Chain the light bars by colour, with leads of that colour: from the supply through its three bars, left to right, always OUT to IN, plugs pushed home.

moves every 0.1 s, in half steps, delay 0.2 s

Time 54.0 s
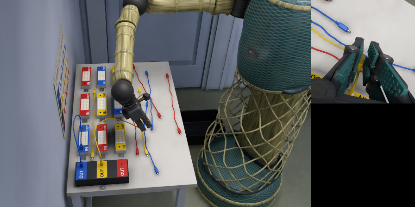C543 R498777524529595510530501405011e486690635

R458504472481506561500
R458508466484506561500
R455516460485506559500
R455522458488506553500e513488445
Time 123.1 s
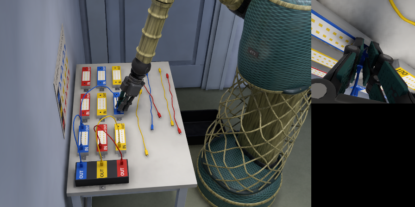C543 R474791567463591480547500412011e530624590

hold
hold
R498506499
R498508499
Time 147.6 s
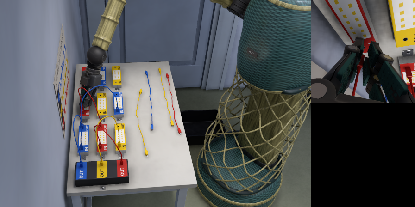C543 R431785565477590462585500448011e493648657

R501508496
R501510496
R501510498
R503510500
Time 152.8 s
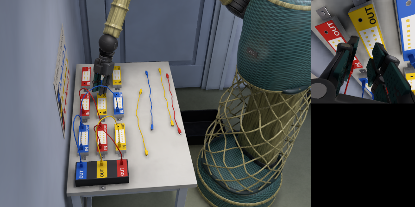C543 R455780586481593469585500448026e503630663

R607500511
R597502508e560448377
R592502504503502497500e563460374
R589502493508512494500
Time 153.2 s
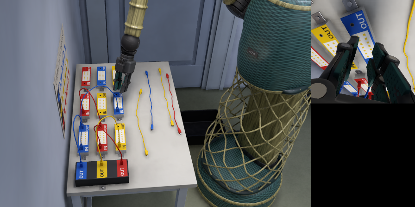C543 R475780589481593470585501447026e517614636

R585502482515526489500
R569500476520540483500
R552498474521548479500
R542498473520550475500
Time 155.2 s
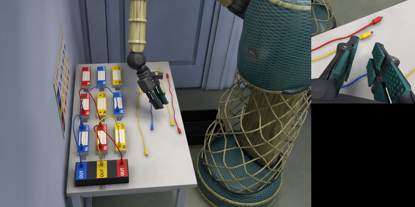C543 R519780561550576458435501424026e496642660

R525504487473548482500
R519502490478540486500
R512504495481532491500
R511504494484528494500
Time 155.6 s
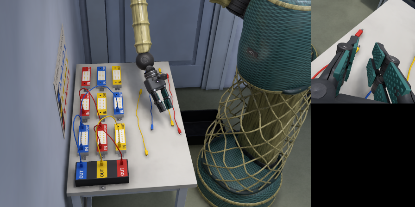C543 R525782558540560431413501450026e491665685

R511504494484526494500
R511504496486522495500
R510506498489516498500
R510506495490514499500
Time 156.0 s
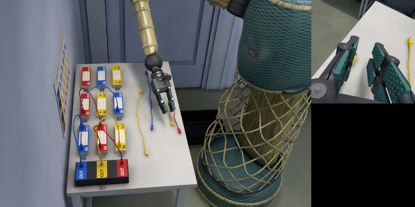C543 R528783557529551419406501467026e492687702

R509508492491514498500
R510506495491514498500
R510506498492512501500
R508506497492512501500
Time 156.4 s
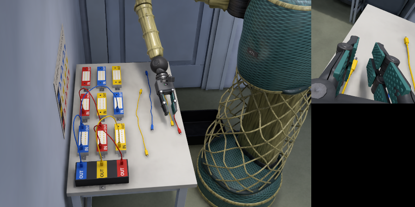C543 R530784555522545414403501476026e495704710

R510512495493512499500e523576525
R510524495496508499500e517564514
R510530495497504500500e512552505
R505520497497502500500e507530501
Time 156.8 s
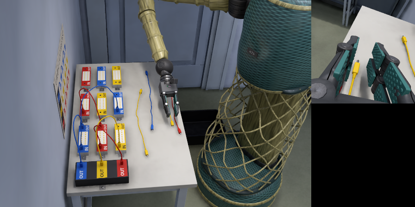C543 R533787554516542410401501483026e498718714

hold
hold
hold
R501502498
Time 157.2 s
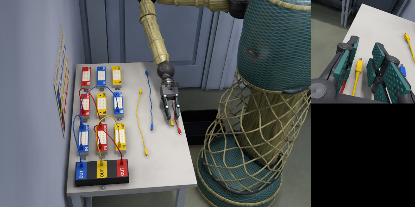C543 R533789554515541410401500484026e499721715

R500506497
R498510499502502501500
R498512499502504501500
R500510500
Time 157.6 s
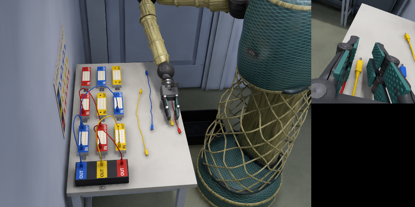C543 R533791553514541410401500485026e499722714

R500510500
R500510500
R501512498
R501510498
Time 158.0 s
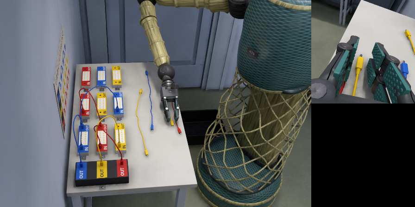C543 R533793553513541410401500486026e500725714

R501506498
R500504500
R501500498
hold
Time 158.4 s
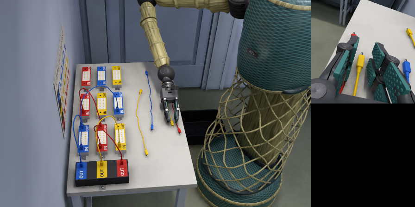C543 R533794553513541410401500486026e500726714

hold
hold
hold
hold
R500502500
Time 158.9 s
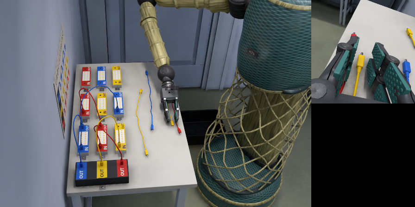C543 R533794553513541410401500486026e500726714

hold
hold
hold
R500502500502502501474
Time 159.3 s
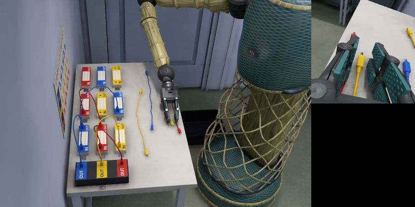C543 R533794553513541410401500486026e500726714

hold
hold
hold
hold
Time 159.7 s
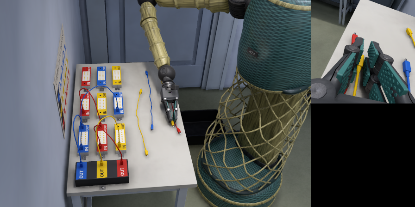C543 R533794553512541410401500486011e500726714

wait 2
Re492486491
Re488476487
Re488476487
Re488476487
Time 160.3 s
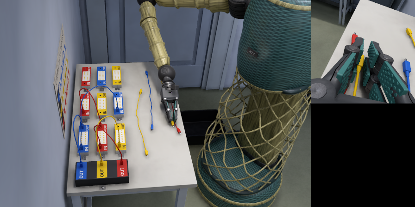C543 R533794553512541410401500487011e499724713

Re488476484
Re489478482
Re488474484
R501502498e486472482
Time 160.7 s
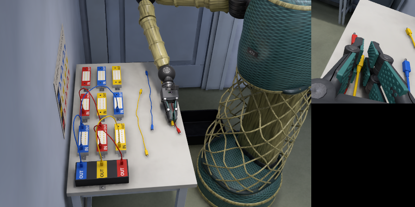C543 R533794553512541410401500487011e497719711

Re486472482
Re486470480
Re487472478
Re486468477
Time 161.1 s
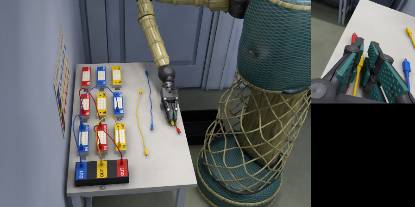C543 R533794553512541410401500487011e495714707

Re485466471
Re485464468
R500498497501498498500e486462467
R500480494e489456479
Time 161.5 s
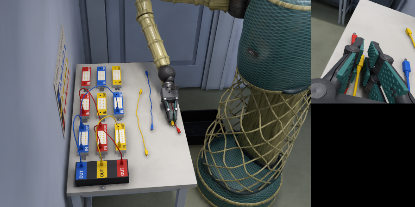C543 R533794553512541410401500487011e492708702

R501460487e488444474
R499450459507494501500
R496450425516486503500
R494464410524478505500
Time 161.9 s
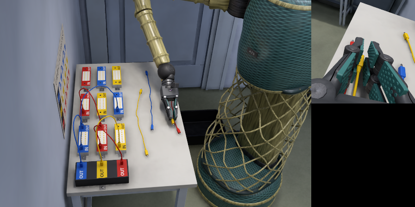C543 R533787550514543411401500484011e489696694

R496478414530472508500
R498484421533468511500
R498486424533466513500
R499490422534466516500
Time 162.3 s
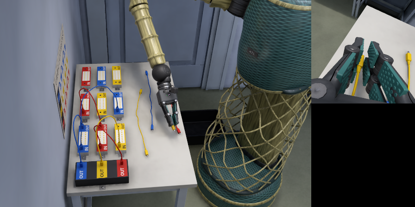C543 R532782532528561426406500465011e486671663

R498490421532466518500
R494490425531468519500
R484490433528466522500
R464490456529464525500e546456396
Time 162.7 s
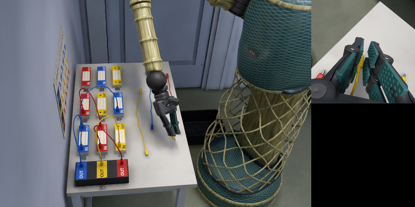C543 R531780513535582454421500439011e494653631

R446492482529464528500e540464424
R440494511526464531500
R440498532525462532500
R443500541524462534500
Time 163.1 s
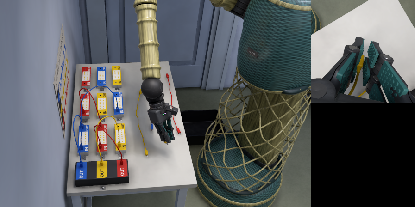C543 R521778510527594478438499422011e503644613

R445502542521462537500e545454457
R442502545517462539500e548454457
R441504546515462537500e554452457
R441504549514462539500e559450454
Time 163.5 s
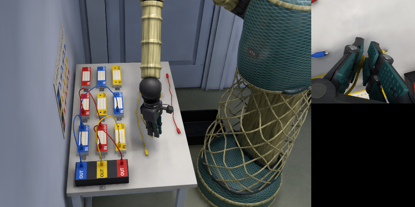C543 R508779519505600497463499407011e513635604

R441504549511460542500e568450450
R440504551506460542500
R438506552503462540500
R430508556501468533500e576474434
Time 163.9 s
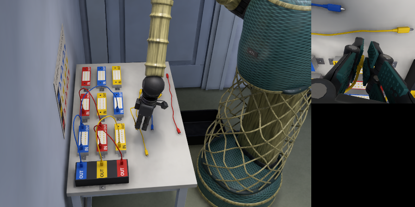C543 R494779529475597501492499400011e527624594

R426512555500476527500e557494441
R447522542e534510452
R473528524500496503500e512520468
R491522511e500516484
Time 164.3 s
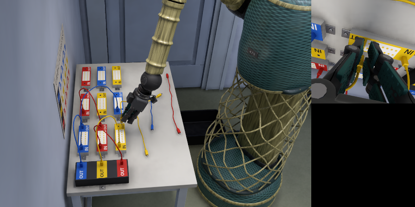C543 R479782539457590495510499400011e539622582

Re498506493
Re498500499
Re500500500
Re499500502
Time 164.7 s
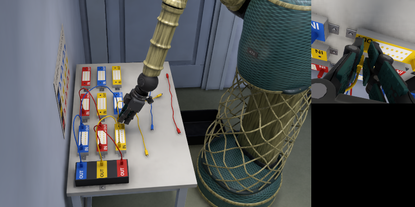C543 R478784540457590495510500401011e539624580

Re499500502
hold
hold
hold
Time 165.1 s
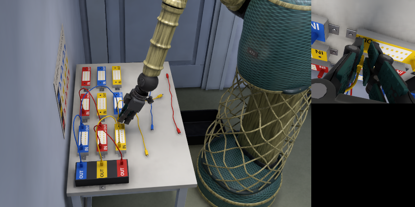C543 R478785541457590495510500401011e539624580

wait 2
R500502500
R500506500
R501508498
R501510498
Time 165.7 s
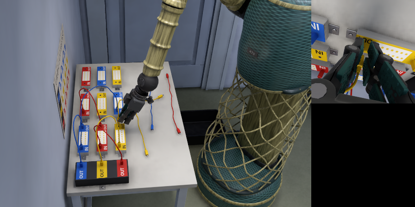C543 R478785541457590495510500401011e539625579

R501510498
R500510500e493510499
R500512500e481510510
R502512501e477510514
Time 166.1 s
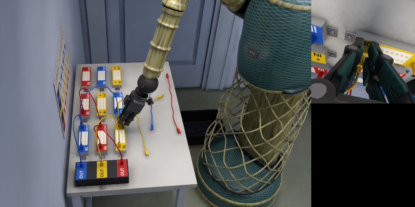C543 R478787540457590495510500401011e539626578

R500510500e482508511
R500510500e489510504
R500514500e494510498
R500516500e494512495
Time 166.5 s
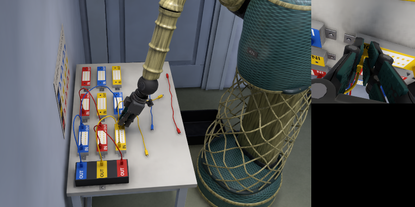C543 R478789540457590495510500400011e535628580

R500518500e493512496
R500522500e490516496
R500524500e489518498
R500522500e487516499
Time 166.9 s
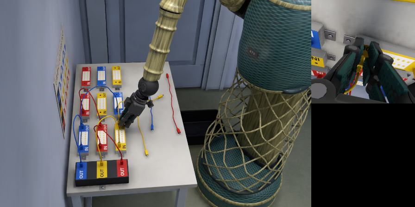C543 R478790540456590495510500400011e535629579

R503526500e486518498
R503530500501498496500e486520498
R503536500
R503538500
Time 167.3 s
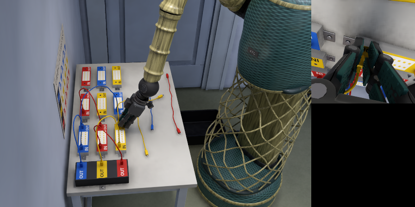C543 R478791540455589495510500400011e535630578

R503536500
R497502497500500500500
hold
hold
